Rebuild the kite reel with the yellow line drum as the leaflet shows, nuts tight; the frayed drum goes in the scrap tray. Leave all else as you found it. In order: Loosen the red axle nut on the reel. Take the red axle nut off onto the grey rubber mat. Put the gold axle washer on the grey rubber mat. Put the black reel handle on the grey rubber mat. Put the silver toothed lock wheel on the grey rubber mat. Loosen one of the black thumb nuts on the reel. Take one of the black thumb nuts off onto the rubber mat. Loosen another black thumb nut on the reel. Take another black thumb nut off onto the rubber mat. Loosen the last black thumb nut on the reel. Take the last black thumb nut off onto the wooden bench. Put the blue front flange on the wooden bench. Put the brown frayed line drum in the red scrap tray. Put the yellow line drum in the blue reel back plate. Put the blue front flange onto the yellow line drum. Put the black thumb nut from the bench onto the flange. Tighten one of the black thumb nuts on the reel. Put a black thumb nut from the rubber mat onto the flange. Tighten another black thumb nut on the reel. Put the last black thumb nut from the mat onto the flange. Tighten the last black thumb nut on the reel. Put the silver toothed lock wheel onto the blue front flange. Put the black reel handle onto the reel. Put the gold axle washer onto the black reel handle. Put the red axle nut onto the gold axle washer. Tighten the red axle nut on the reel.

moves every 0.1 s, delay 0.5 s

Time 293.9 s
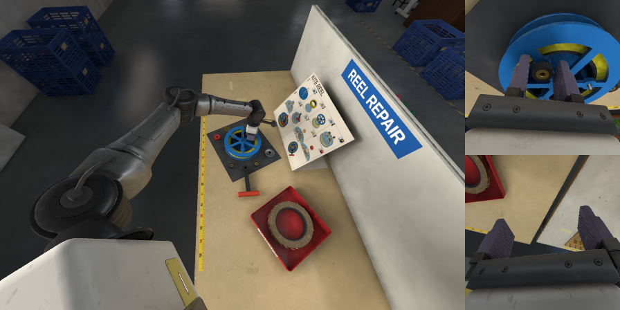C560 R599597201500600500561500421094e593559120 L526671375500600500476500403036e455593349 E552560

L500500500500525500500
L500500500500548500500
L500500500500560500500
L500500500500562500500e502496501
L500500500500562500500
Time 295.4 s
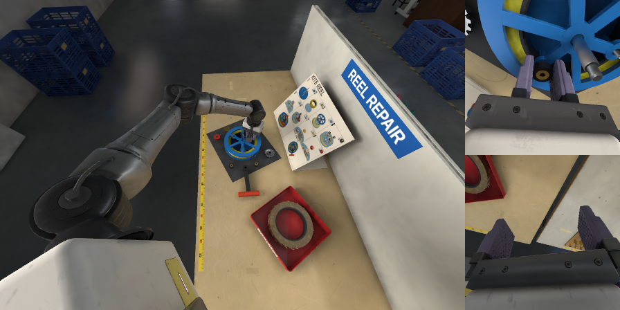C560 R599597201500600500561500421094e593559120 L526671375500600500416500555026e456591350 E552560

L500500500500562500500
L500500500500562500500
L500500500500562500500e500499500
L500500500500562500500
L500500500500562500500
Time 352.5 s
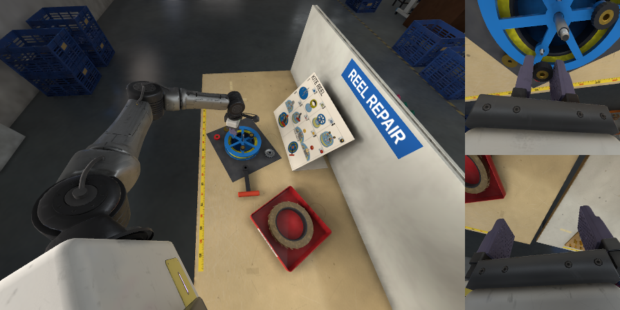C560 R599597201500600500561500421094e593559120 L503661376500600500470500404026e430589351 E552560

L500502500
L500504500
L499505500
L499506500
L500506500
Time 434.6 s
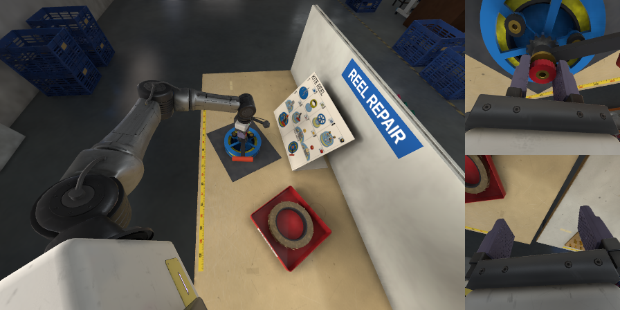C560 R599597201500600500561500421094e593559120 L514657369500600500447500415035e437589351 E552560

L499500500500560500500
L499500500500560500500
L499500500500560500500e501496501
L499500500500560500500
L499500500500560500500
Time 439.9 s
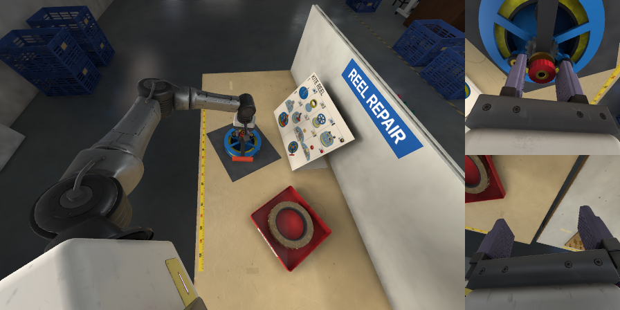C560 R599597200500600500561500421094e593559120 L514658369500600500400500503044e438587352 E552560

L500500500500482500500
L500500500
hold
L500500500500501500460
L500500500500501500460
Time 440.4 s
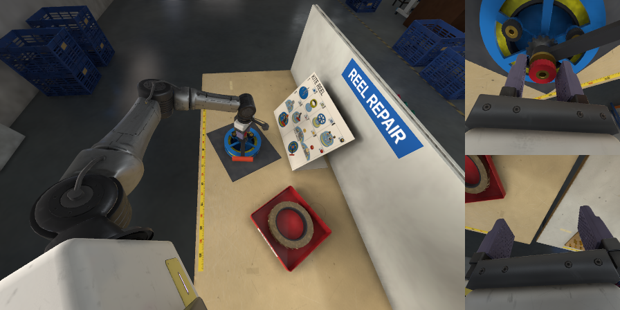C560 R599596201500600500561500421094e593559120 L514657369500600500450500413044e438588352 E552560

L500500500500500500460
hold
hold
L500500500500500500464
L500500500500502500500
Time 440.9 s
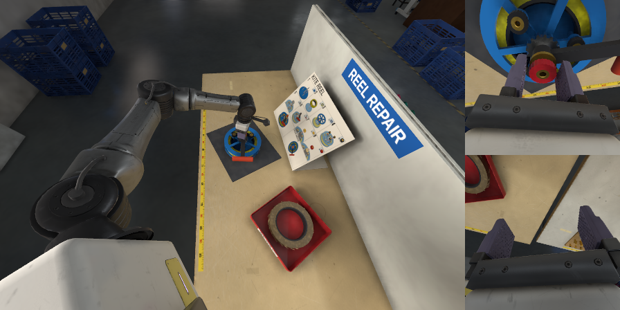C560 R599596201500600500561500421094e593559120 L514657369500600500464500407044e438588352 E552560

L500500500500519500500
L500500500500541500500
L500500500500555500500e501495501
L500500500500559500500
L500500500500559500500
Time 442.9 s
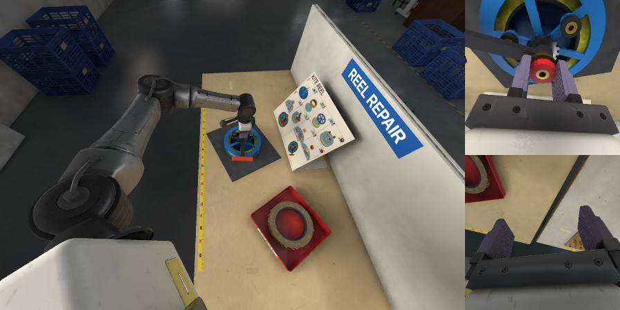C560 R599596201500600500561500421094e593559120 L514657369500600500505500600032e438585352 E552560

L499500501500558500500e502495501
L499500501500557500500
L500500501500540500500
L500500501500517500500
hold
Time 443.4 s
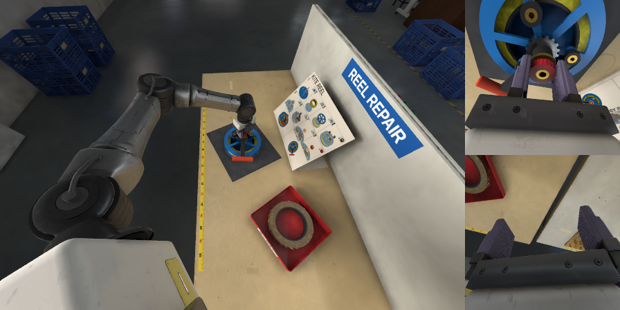C560 R599596200500600500561500421094e593559120 L514657369500600500590500544032e439584353 E552560

hold
L500500501500500500511
hold
hold
hold
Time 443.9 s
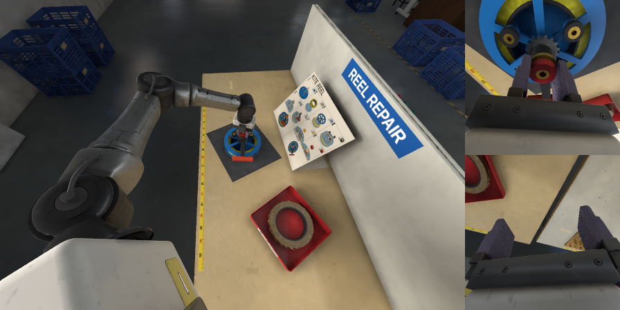C560 R599596201500600500561500421094e593559120 L514658369500600500595500468032e439583353 E552560

L500500500500498500500
L500500499500481500500
L500500500500458500500
L500500500500445500500
L500500500500442500500e500500500
L500500500500441500500
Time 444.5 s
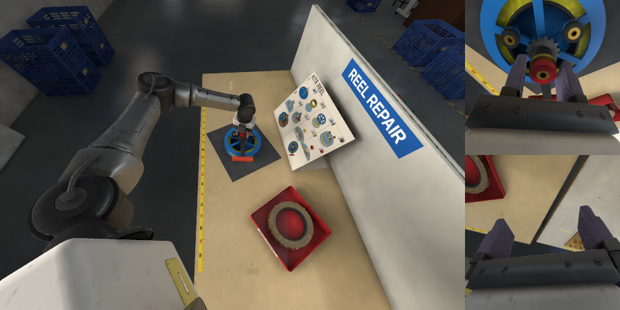C560 R599596201500600500561500421094e593559120 L514658369500600500595500468043e439583353 E552560

L500500500500441500500
L500500500500441500500
L500500500500441500500e501501500
L500500500500441500500
L500500500500442500500
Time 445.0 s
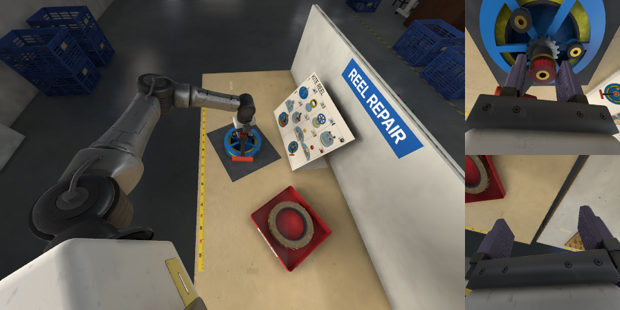C560 R599596201500600500561500421094e593559120 L514658369500600500588500547043e439584352 E552560

L500500499500442500500
L500500499500441500500e500501500
L500500500500441500500
L501499501500441499500
L500500500500441499500
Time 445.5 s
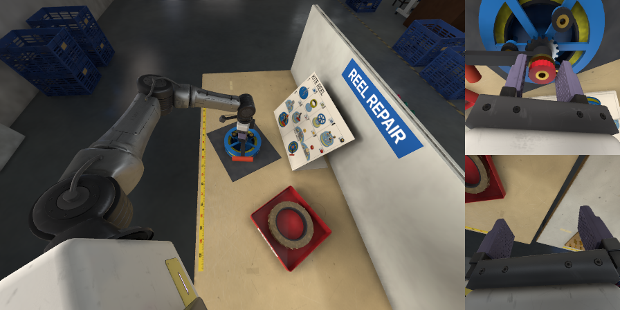C560 R599597201500600500561500421094e593559120 L514658369500600501502499600043e438585352 E552560

L500500500500442500500e501500500
L499501500499442500500
L501500500500441499500
L499501500500441500500
L500500500500442500500e501501500
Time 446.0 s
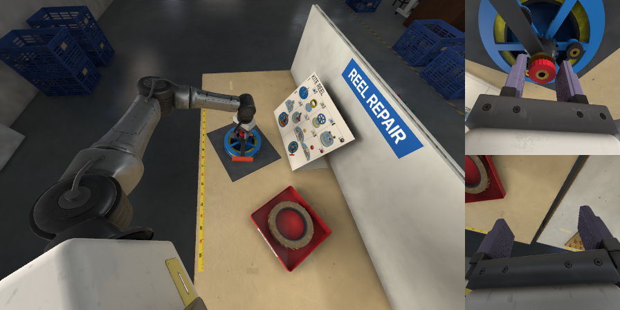C560 R599596201500600500561500421094e593559120 L514657369500600501414500551043e438587352 E552560

L500500500500441500500
L501499500500443500500
L500500500500460500500
L500500500500483500500
hold
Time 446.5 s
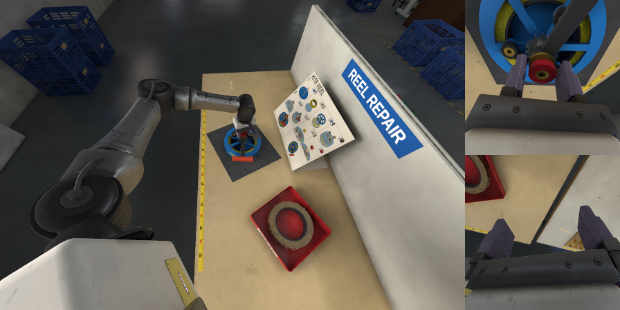C560 R599597200500600500561500421094e593559120 L514658369500600500414500450043e438588352 E552560

hold
L500500500500500500460
L500500500500500500460
L500500500500500500460
hold
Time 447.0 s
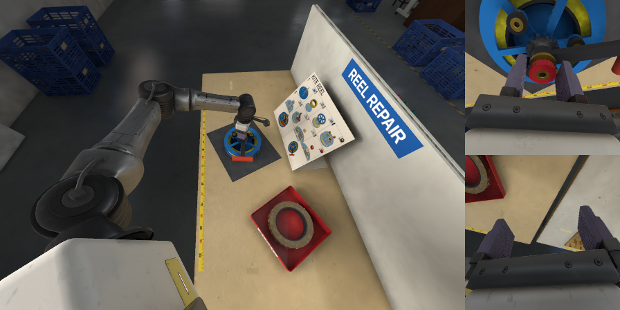C560 R599597201500600500561500421094e593559120 L514658369500600500464500407043e438589351 E552560

hold
L500500500500500500463
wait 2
L500500500500508500500
L500500500500529500500
L500500500500548500500e500495501
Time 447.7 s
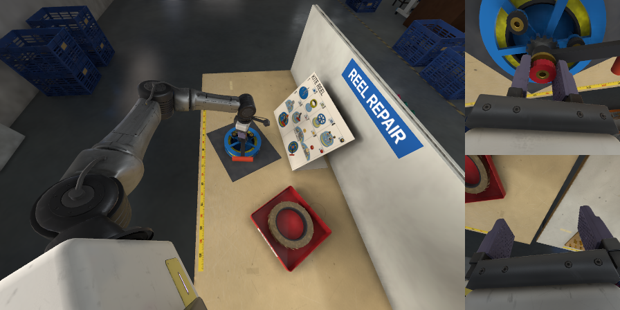C560 R599597201500600500561500421094e593559120 L514658369500600500464500407033e438589351 E552560

L500500500500556500500
L500500500500557500500
L500500500500557500500
L500500500500557500500e501495501
L500500500500556500500
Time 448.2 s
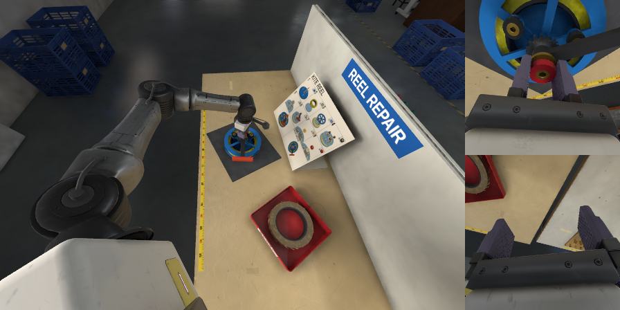C560 R599597201500600500561500421094e593559120 L514658369500600500440500420032e438589351 E552560

L500500500500556500500
L500500500500556500500
L499500500500557500500
L499500500500557500500e501496501
L499500500500557500500
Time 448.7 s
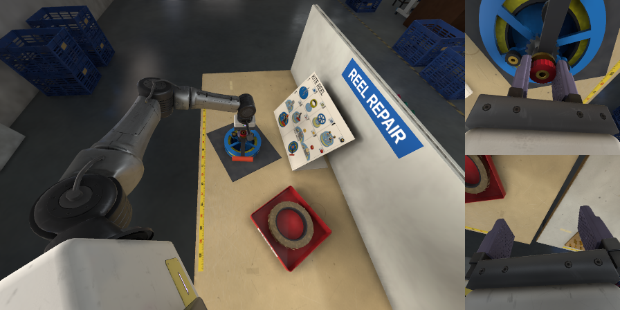C560 R599596201500600500561500421094e593559120 L514658369500600500402500519032e438586352 E552560

L499500500500556500500
L499500500500557500500
L499500500500557500500e502495501
L499500500500557500500
L499500500500556500500
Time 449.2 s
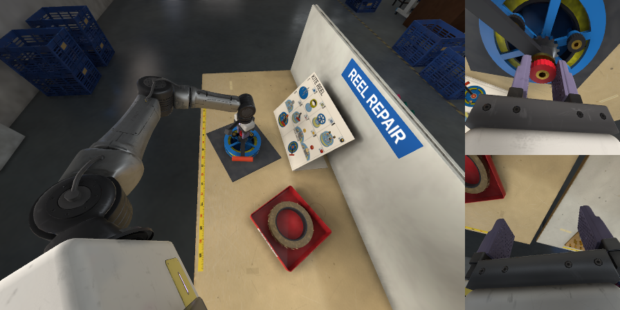C560 R599596201500600500561500421094e593559120 L514658369500600500456500590032e438586352 E552560

L499500500501556500500
L499500500501557500500
L499500500500557500500
L500500500500557500500e502495501
L500500500501554500500
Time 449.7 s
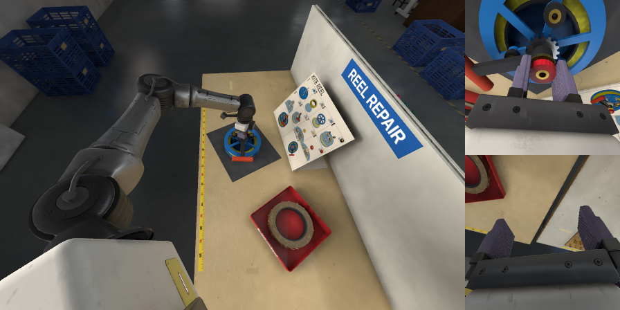C560 R599597201500600500561500421094e593559120 L514658369500600500562500579032e439584352 E552560

L500501500501549500500
L500502500500544500500
L500502501500538500500
L500502500500532500500
L500502500500527500500
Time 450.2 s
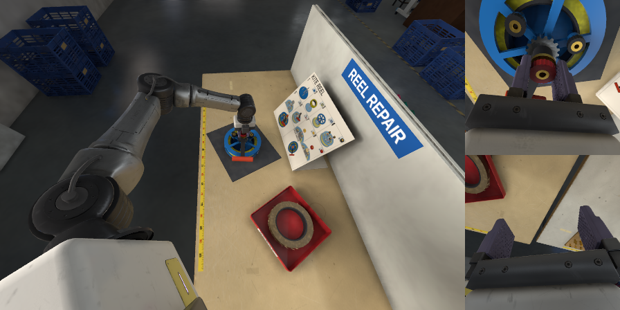C560 R599597201500600500561500421094e593559120 L514658369500600500599500490032e439583353 E552560

L500503500500523500500
L500503500500519500500
L500503500500514500500e501497500
L500503500500509500500
hold
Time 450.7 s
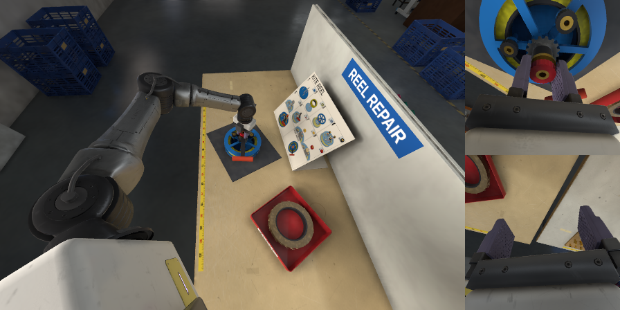C560 R599596201500600500561500421094e593559120 L514658369500600500573500432032e439583353 E552560

hold
hold
L500500500500500500500
hold
hold
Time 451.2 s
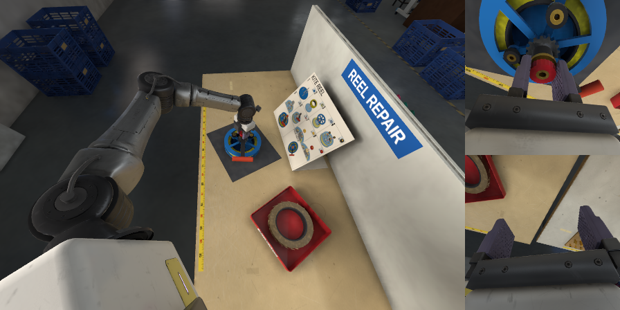C560 R599597201500600500561500421094e593559120 L514658369500600500559500419032e440583353 E552560

hold
L500500500500500500533
hold
hold
hold
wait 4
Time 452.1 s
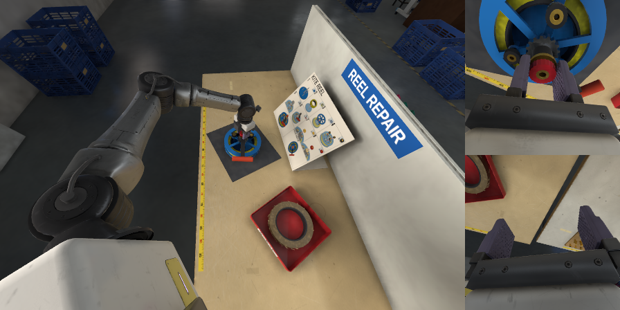C560 R599597201500600500561500421094e593559120 L514658369500600500559500419044e440583353 E552560

L500498500
L500490500500501500500
L498479500
L493468497
L485463493
L472468487
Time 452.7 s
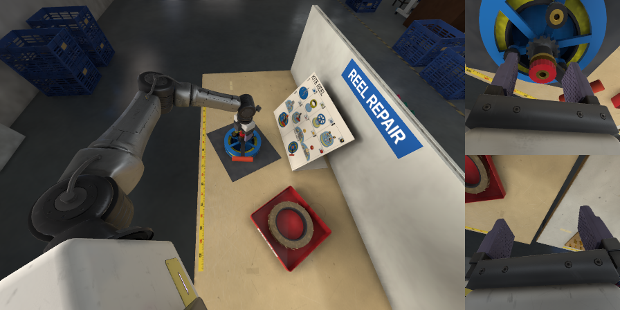C560 R599597201500600500561500421094e593559120 L514658369500600500559500419065e440583353 E552560

L462476483500500500500
L456484480
L455487479
L457488479
L460489481
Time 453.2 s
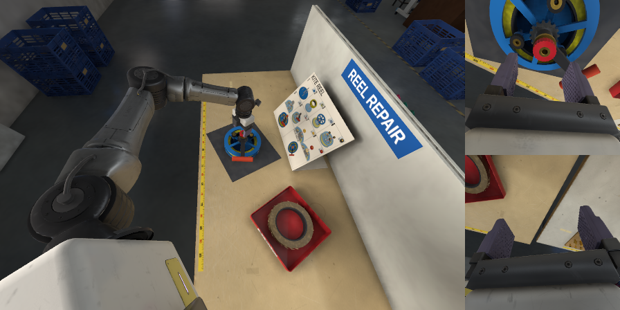C560 R599597201500600500561500421094e593559120 L510644367500600500558500419065e430576353 E552560

L469492486
L478495490
L490497495
L497499498
hold
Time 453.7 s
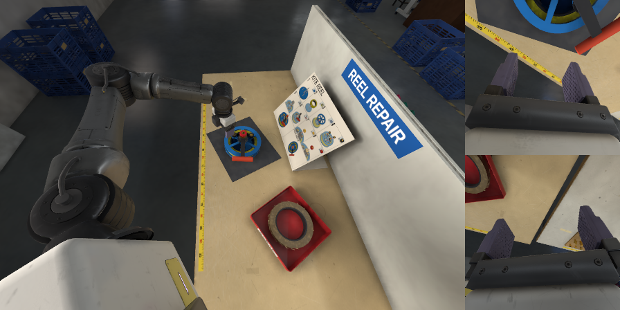C560 R599597201500600500561500421094e593559120 L490637358500600501558500418065e410573349 E552560

hold
hold
hold
hold
hold
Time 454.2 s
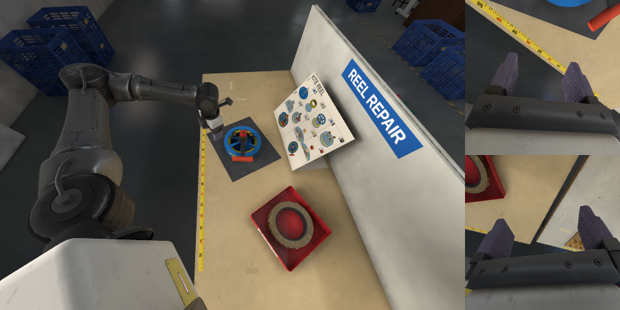C560 R599597201500600500561500421094e593559120 L480634353500600500558500418065e400571345 E552560

hold
hold
hold
hold
hold
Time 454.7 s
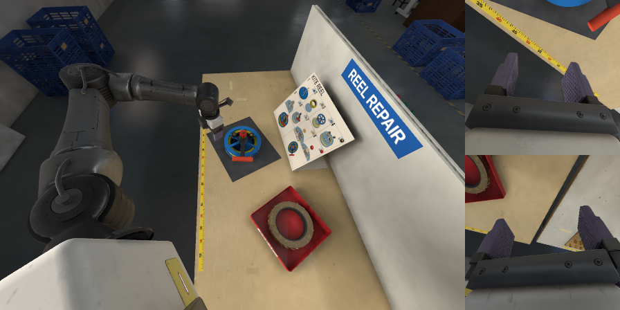C560 R599597201500600500561500421094e593559120 L480634353500600500558500418065e400571345 E552560

hold
hold
hold
hold
hold
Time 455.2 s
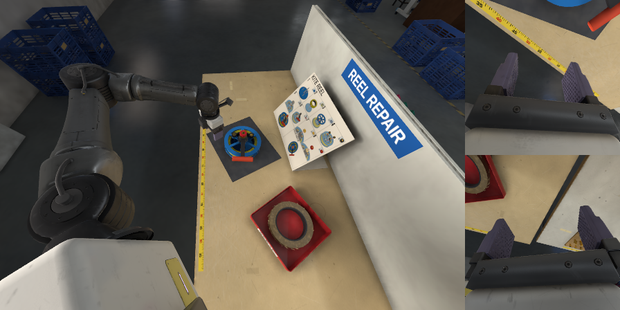C560 R599597201500600500561500421094e593559120 L480634353500600500558500418065e400571345 E552560

done
